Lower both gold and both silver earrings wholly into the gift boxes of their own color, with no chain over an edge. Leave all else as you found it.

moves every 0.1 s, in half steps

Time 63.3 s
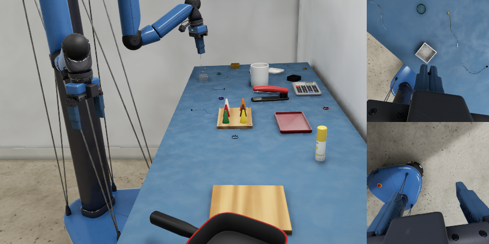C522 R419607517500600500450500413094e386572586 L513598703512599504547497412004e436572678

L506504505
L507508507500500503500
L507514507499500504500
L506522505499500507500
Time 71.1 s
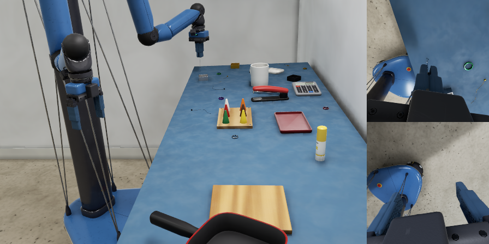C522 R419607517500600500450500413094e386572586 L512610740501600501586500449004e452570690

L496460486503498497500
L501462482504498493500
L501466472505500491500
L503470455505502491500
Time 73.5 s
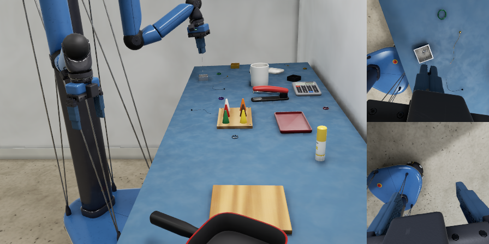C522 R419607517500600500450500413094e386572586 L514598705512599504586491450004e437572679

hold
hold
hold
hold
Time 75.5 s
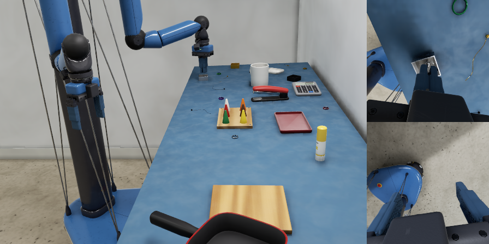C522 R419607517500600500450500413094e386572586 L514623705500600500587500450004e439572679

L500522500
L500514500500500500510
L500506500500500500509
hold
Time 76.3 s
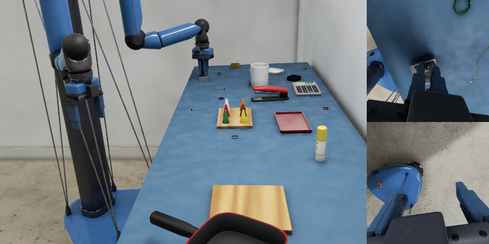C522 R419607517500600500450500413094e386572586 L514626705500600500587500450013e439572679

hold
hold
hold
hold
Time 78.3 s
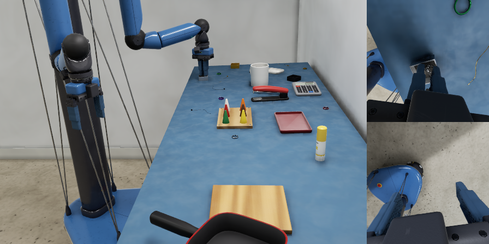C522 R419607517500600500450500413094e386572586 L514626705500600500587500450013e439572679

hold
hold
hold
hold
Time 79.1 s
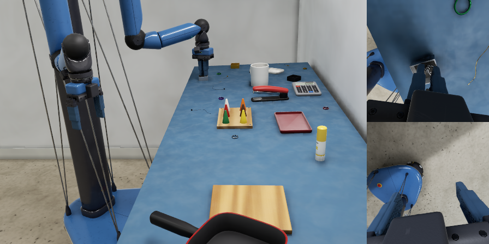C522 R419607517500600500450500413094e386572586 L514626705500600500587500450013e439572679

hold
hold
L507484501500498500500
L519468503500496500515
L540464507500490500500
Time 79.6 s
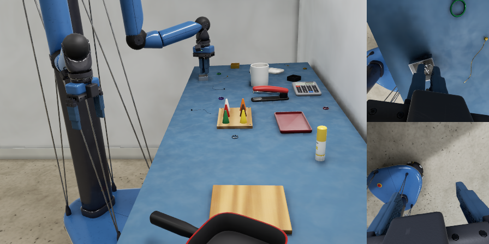C522 R419607517500600500450500413094e386572586 L516622705500600500587500451013e441572680

L560470508500484500500
L578484509500480500500
L585500510500476500500
L580516510500478500500
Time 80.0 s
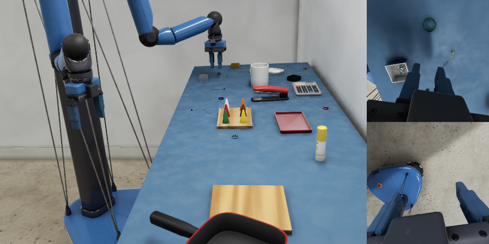C522 R419607517500600500450500413094e386572586 L533619707500600500594500465028e456570685

L567528509500482500500
L546530506499488499500
L527526503500494497500
L510514501
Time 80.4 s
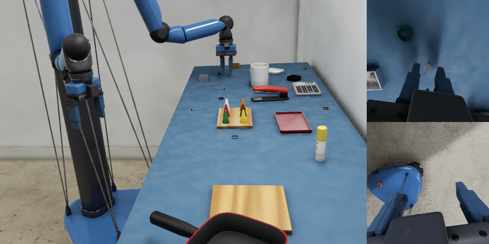C522 R419607517500600500450500413094e386572586 L544625709500600500597500475028e467567687

hold
L499500499500500500500
L500500500
hold
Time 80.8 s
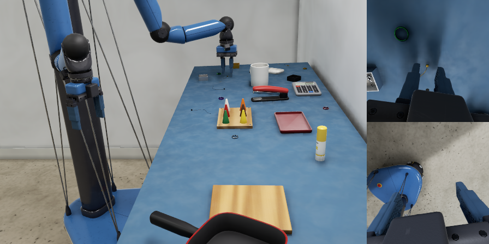C522 R419607517500600500450500413094e386572586 L544626708500600500597500475028e467567687

L499502501
L499510501
L501518501
L501520501
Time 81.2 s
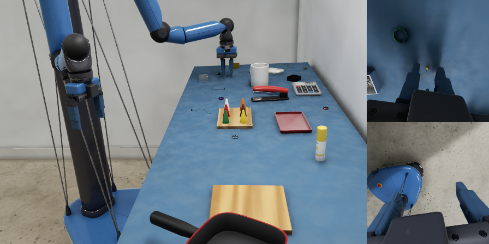C522 R419607517500600500450500413094e386572586 L544628709500600500597500475028e467567687

L501518501
L500514500
L500508500
L500504500
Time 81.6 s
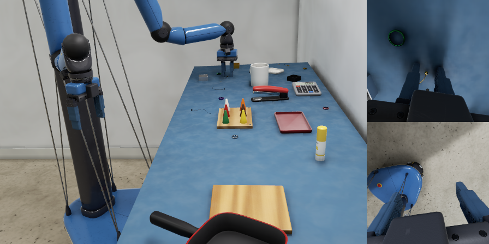C522 R419607517500600500450500413094e386572586 L544631709500600500597500475028e467567687

hold
hold
L500500500500500500472
hold
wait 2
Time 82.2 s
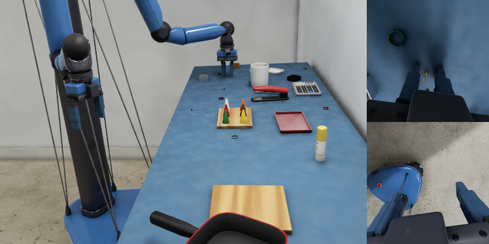C522 R419607517500600500450500413094e386572586 L544631709500600500597500475026e467567687

hold
hold
hold
hold
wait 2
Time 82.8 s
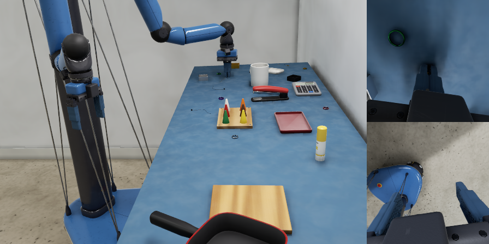C522 R419607517500600500450500413094e386572586 L544631709500600500597500475004e467567687

L494490489
L488476478
L481462467
L475450459
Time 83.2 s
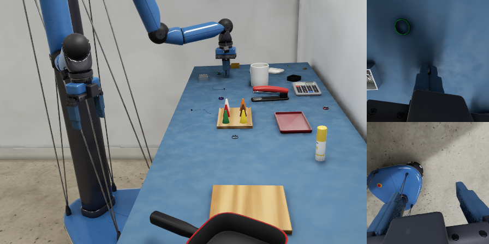C522 R419607517500600500450500413094e386572586 L542626704500600500597500475004e464568685

L471444452
L472442450
L477444457
L481452467
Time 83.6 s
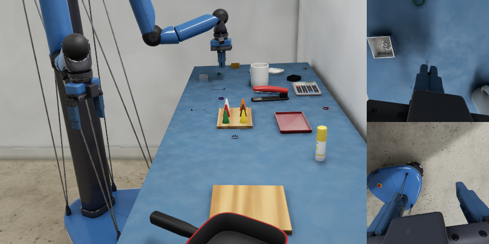C522 R419607517500600500450500413094e386572586 L536614694501600500597499475004e458570682

L489458479499500499500
L494462489500500497500
L501464501500502494500
L508464515501506493500
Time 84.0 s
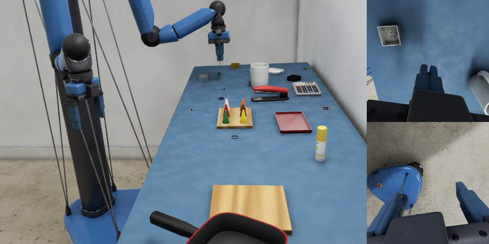C522 R419607517500600500450500413094e386572586 L535605691503600500597497474004e457570682

L514468535504512493500
L522474553503516494500
L532482572501522499500
L537490587502528504500
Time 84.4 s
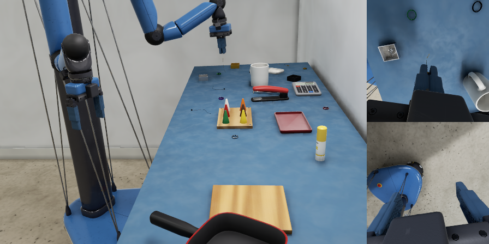C522 R419607517500600500450500413094e386572586 L539599703507600501592494462004e462569685

L540494596502530507500
L540498599502530507500
L540500599500532506500
L540498599502532504500
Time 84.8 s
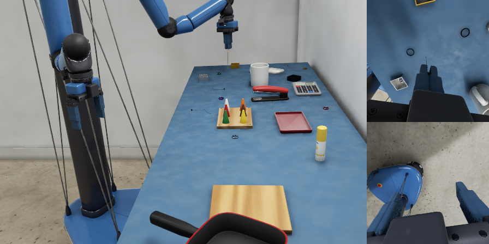C522 R419607517500600500450500413094e386572586 L548599724502600499581498441004e476562695

L540498599501532501500
L540498596501530501500
L537498585501526501500
L530498571501524499500
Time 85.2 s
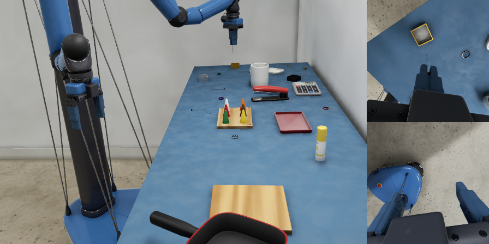C522 R419607517500600500450500413094e386572586 L557598745499600499565500424004e488552707

L524500554501518499500
L516500536501512499500
L508498518
hold
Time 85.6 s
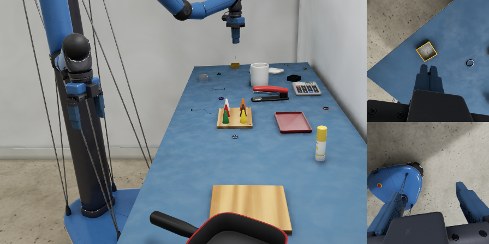C522 R419607517500600500450500413094e386572586 L561598754500600500557500418004e493547712

hold
hold
hold
hold
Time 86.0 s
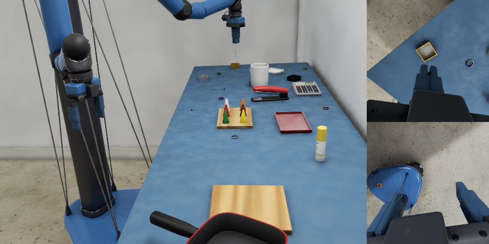C522 R419607517500600500450500413094e386572586 L561598754500600500557500418004e493547712

hold
hold
hold
hold
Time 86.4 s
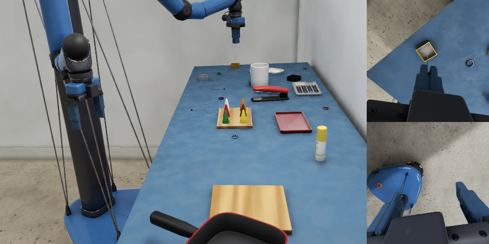C522 R419607517500600500450500413094e386572586 L561598754500600500557500418004e493547712

hold
hold
hold
hold
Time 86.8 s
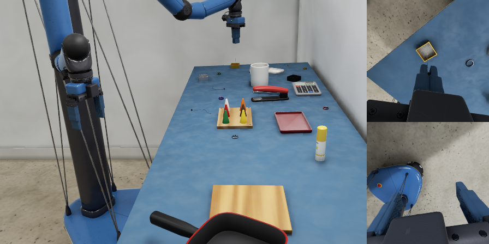C522 R419607517500600500450500413094e386572586 L561598754500600500557500418004e493547712

L499508499
L497518500
L497526500
L500532500
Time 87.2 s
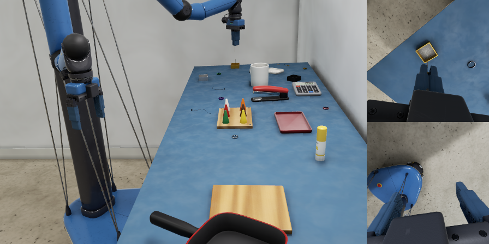C522 R419607517500600500450500413094e386572586 L560602754500600500557500418004e492547712

L499536499
L500536500
L500536500
L500534500
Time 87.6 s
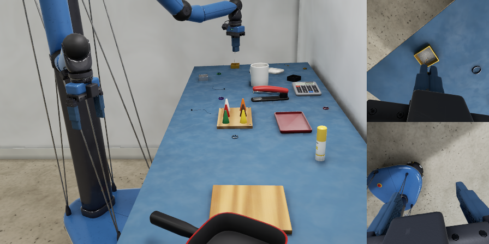C522 R419607517500600500450500413094e386572586 L560610754500600500557500418004e492548712

L500536500
L500536500
L500534500
L500534500
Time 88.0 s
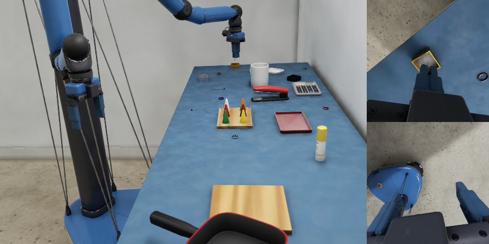C522 R419607517500600500450500413094e386572586 L560618754500600500557500418004e493547712

L500532500
L500528500
L500522500
L500514500500500500510
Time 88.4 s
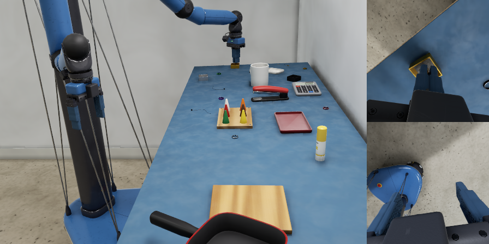C522 R419607517500600500450500413094e386572586 L560625754500600500557500418004e495545713

L500506500500500500509
L499502499
hold
hold
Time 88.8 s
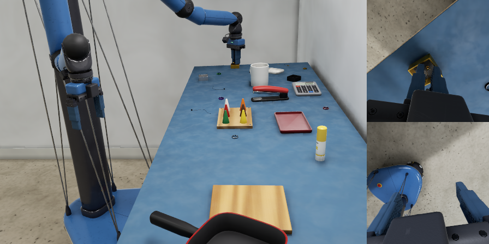C522 R419607517500600500450500413094e386572586 L560626754500600500557500418014e495544714

hold
hold
hold
hold
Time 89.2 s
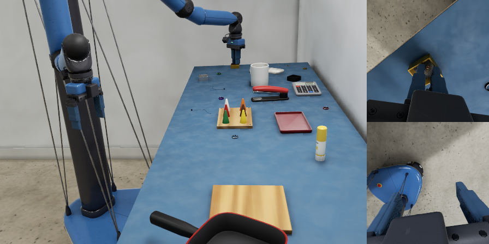C522 R419607517500600500450500413094e386572586 L560626754500600500557500418013e495544714

hold
hold
L496482502500502500500
L489466501500506500515
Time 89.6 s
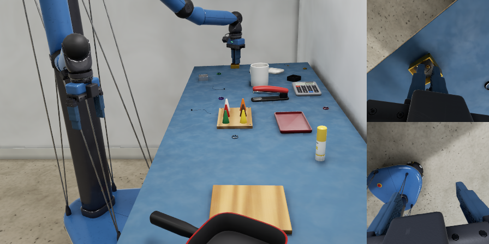C522 R419607517500600500450500413094e386572586 L560624754500600500557500418013e494545713

L475460501500514500500
L460462502500522500500
L452466502500526500500
L445472504500530500500
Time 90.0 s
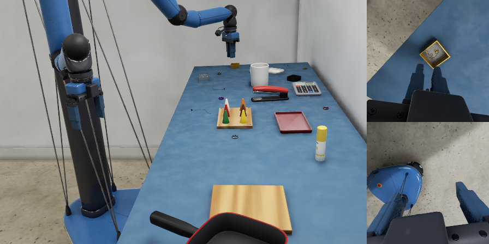C522 R419607517500600500450500413094e386572586 L552616754501600500544500410024e485553710

L442476504499532501500
L446478503499530501500
L455480502500524500500
L466486502501518501500
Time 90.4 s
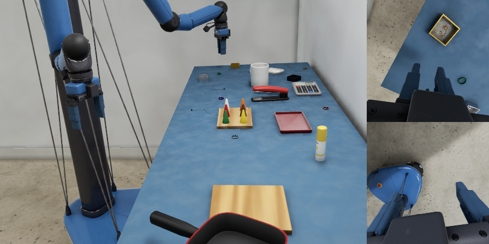C522 R419607517500600500450500413094e386572586 L541611755501600500524500403028e476559707

L482494502500510503500
L494498500499504501500
hold
hold
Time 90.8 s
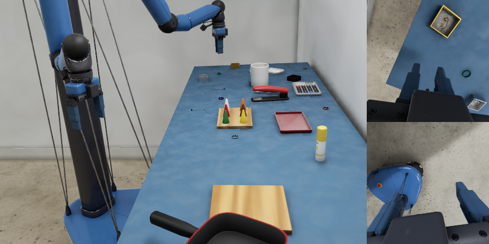C522 R419607517500600500450500413094e386572586 L538610755500600500519500402028e475560707

hold
B500504496
B500512490
B500520483
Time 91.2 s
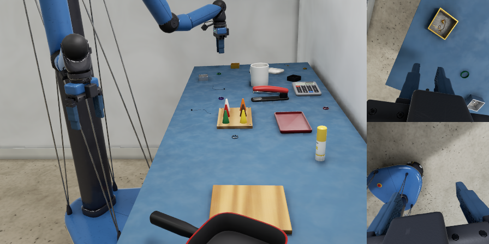C522 R418608518500600500449500414094e386572588 L541609754500600500517500402028e477560708

B499527477
B499534471
B500540466
B500545462
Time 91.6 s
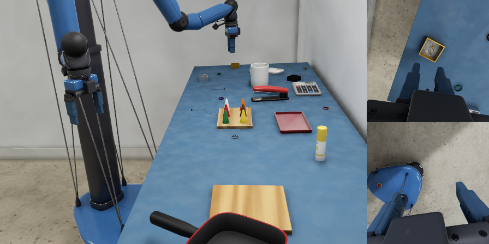C522 R414607530500600500442500419094e389572602 L557610754500600500509500400028e490560713

B500548459
B501549457
B501549457
B500548459
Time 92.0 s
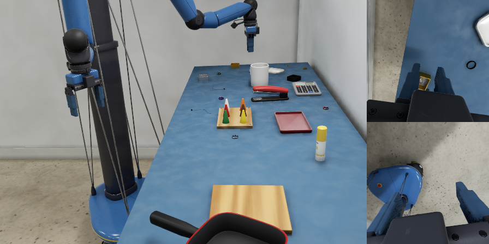C522 R411607547500600500432500427094e395572622 L582610751500600500496500400028e510560718

B500545461
B500542463
B500537467
B500531473
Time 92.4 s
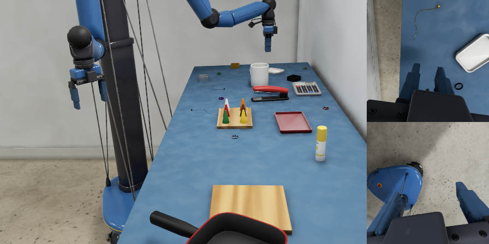C522 R410607562500600500424500435094e402572638 L603610745500600500484500401028e527560721

B500524480
B499516486
B499508493
hold
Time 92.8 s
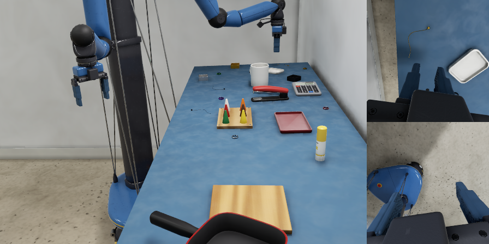C522 R410607568500600500421500439094e406572644 L612611742500600500480499402028e535560722

hold
hold
hold
hold
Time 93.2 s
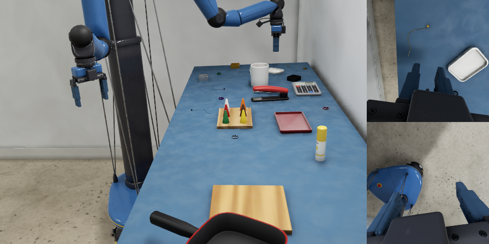C522 R409608568500600500421500439094e406572644 L611610742500600500480500402028e534560722

hold
hold
hold
hold
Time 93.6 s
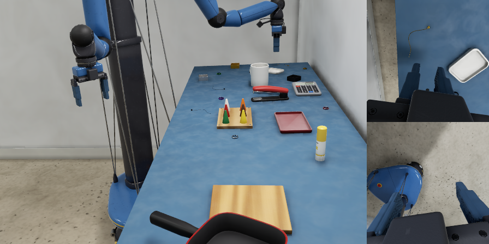C522 R410607568500600500421500439094e406572644 L611610742500600500480500402028e535560722

L500500500500502500500
L506504500500508500500
L514508499500516500500
L520512499500524500500
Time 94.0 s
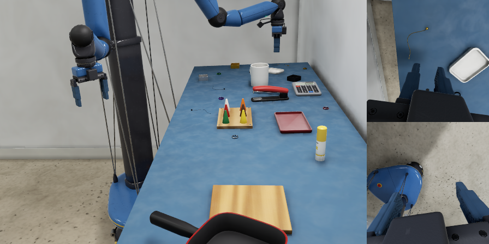C522 R410607568500600500421500439094e406572644 L613611742500600500473500404028e536559722

L523514499500530500500
L524516500500534500500
L525516499501536499500
L524516497501534499500
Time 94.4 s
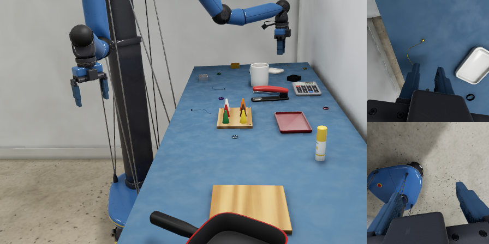C522 R410607568500600500421500439094e406572644 L618615742500600500450500414028e541556723

L525516499500534500500
L525520499500534500500
L525522499500534500500
L523524499500532500500
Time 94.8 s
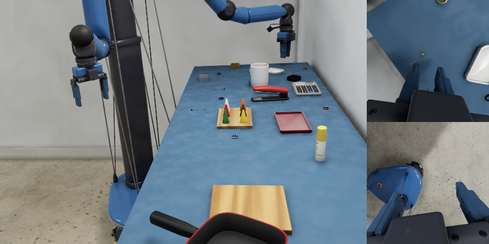C522 R410607568500600500421500439094e406572644 L624620741499600500429500430028e547552723

L520526499500528497500
L514526499500520497500
L510522501500512500500
L504512501
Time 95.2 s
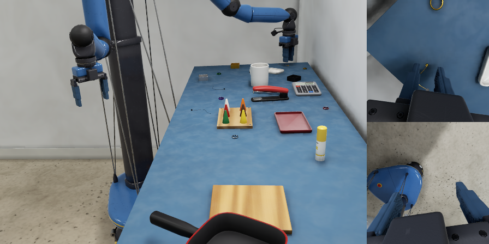C522 R410607568500600500421500439094e406572644 L627625741500600500418500442028e552547724

hold
hold
hold
L499508499
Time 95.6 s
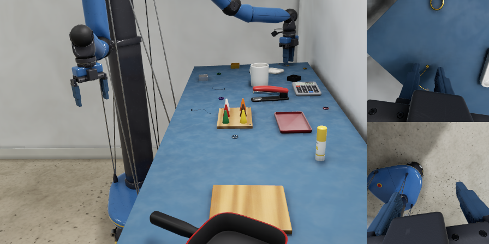C522 R410607568500600500421500439094e406572644 L627626741500600500418500443028e552547724

L499518499
L500520500
L501518501
L501514501
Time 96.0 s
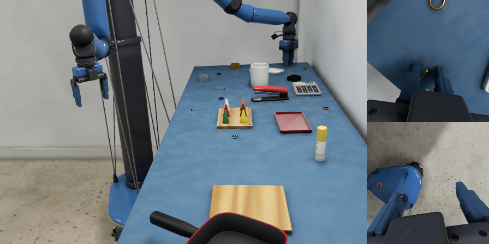C522 R410607568500600500421500439094e406572644 L627630741500600500418500442028e554545725

L500508500
L500504500
hold
hold
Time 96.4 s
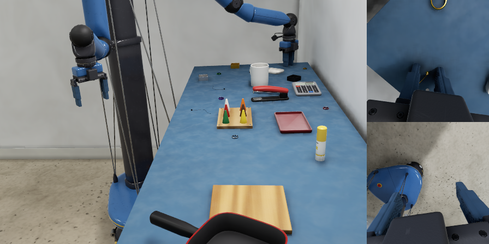C522 R410607568500600500421500439094e406572644 L627631741500600500418500442028e555544725

L500500500500500500472
hold
hold
hold
hold
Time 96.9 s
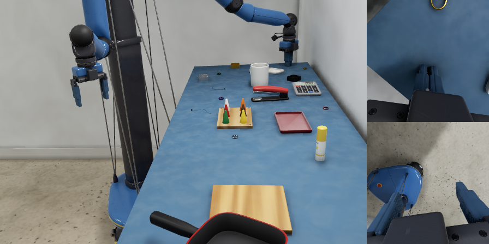C522 R410607568500600500421500439094e406572644 L627631741500600500418500442004e555544725

hold
hold
hold
L490488505
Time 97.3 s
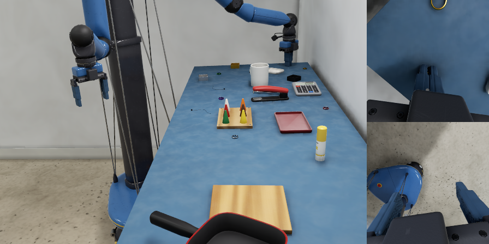C522 R410607568500600500421500439094e406572644 L627631741500600500418500442004e555544725

L481474512
L471462520
L463452526
L459444530
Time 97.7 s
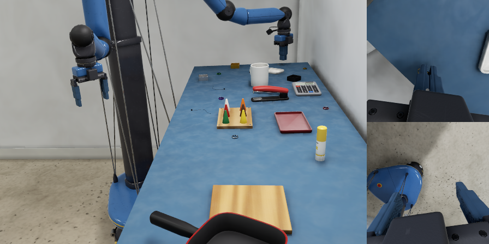C522 R410607568500600500421500439094e406572644 L620622746500600500418500443004e545553725

L459440530
L463446526
L471452520
L481458515
